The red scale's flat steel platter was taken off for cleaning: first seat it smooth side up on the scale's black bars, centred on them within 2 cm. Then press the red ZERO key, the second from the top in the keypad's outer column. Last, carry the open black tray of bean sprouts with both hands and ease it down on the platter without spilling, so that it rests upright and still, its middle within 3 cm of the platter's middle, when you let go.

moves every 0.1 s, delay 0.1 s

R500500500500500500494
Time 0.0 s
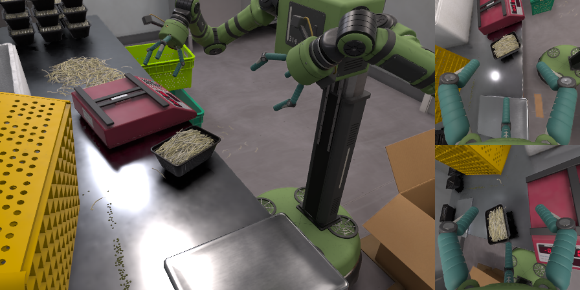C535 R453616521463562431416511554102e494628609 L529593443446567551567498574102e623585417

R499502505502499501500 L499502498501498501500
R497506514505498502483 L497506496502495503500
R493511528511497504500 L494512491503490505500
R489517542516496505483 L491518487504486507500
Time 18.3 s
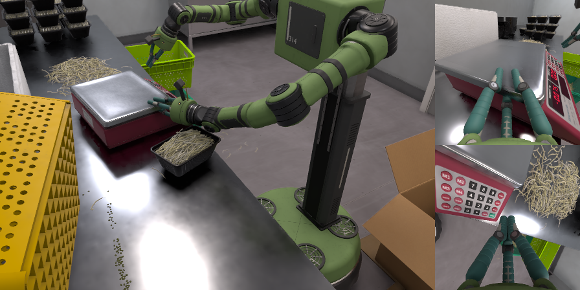C535 R431647599446584498416446500002e516610644 L447648522414503550543452577020e542612454

hold
hold
L501498499
L501495499497500497513
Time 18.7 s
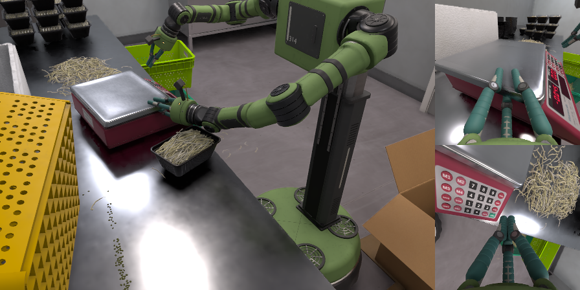C535 R431647599446584498416446500002e516610644 L447648522414503550543452577020e542612454

L501493499498500495500
L501493497499500493500
L504494493500500494500
L508497487499500494500
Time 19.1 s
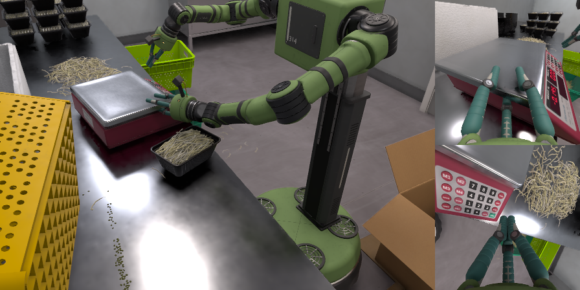C535 R432647599446584498416446500002e516610644 L447646521414509550540451577034e542608451

L511499483498500495500
L512501483497500495503
L510503486497500495500
L508504488496500494500
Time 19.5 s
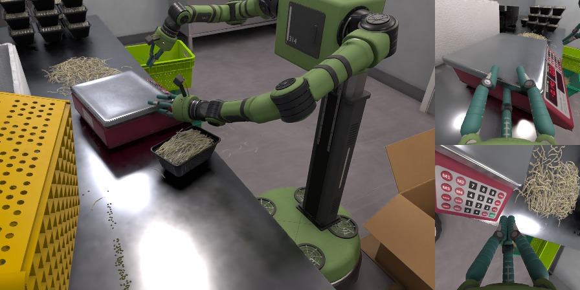C535 R432647599445584498416445500002e516610644 L450646516415515550537450579037e544604446

L507500489495500493500
L508494487494500491500
L507486487493500488500
L506481489492500486500
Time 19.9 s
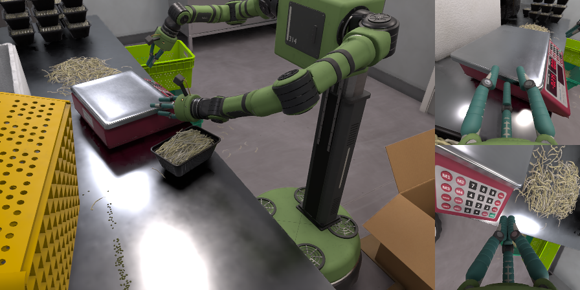C535 R432647599446584498416445500002e516610644 L453645512416526548532452582037e543594443

L504481493493500487500
L503485496494500490500
L502491497
hold
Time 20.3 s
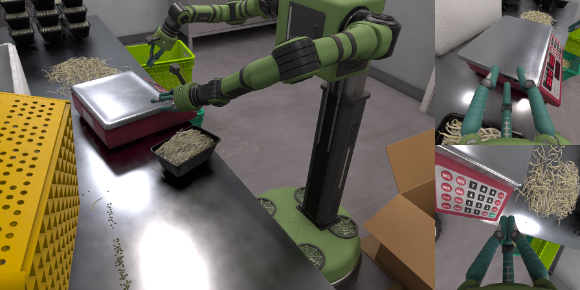C535 R432647599445584498416445500002e516610644 L454640510421540546526454585037e541577445

hold
hold
hold
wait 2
L499501500
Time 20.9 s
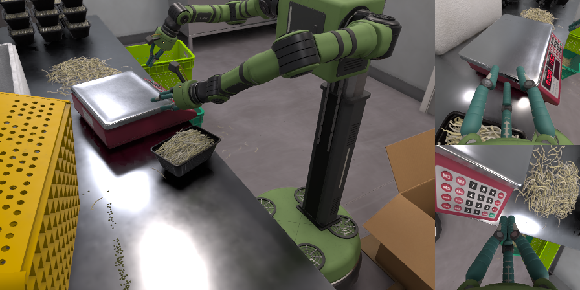C535 R432647599445584498416445500002e516610644 L454639510421540546526454585037e541576445

hold
L499501500
hold
hold
R497506498
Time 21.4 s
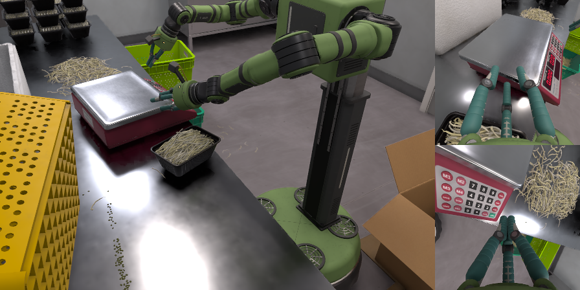C535 R432647599445584498416445500002e516610644 L454640510421540546526454585037e541576445

R494512495
R490521493
R488525491
R489524491
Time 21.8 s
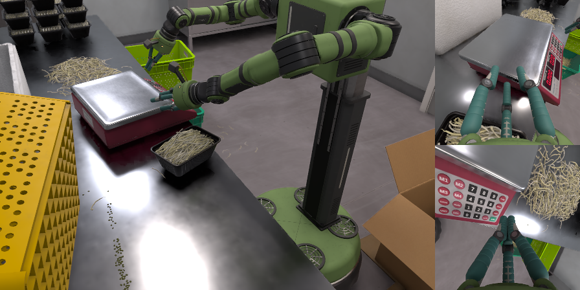C535 R429652597446584498416446500002e513610643 L454640510421540546526454585037e541576445

R491519492
R493514495 L500500500
R495511496
R497507498
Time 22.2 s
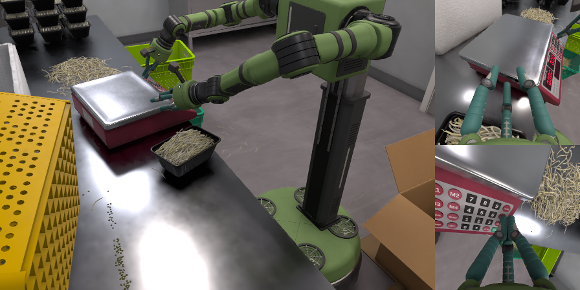C535 R426658595446584498416446500002e511611641 L454640510421540546526454585037e541576445

R498504498
hold
hold
hold
R502495501 L504495493501501503497
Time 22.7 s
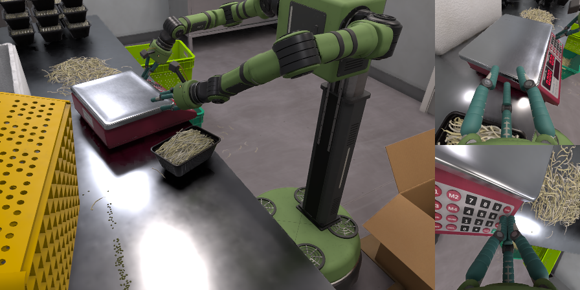C535 R426658595445584498416445500002e511611641 L454639510421540546526454585037e541576445

R506486503 L511488485503502506495
R514472500499497499500e509492509 L522478473507503511500
R522462493500493499510 L532471463509505514500
R525464478499487498505 L538473457509505514500
